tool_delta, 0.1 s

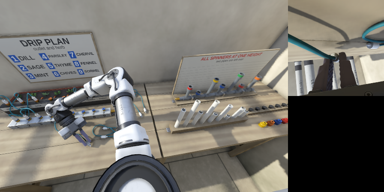R -287 546 200, 63 59 -51, 63 0 77, 12. Base. Head -9 46. Camera 574, 0 72 69, 100 0 0

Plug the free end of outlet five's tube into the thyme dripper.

R476500457505513504488 B500500500
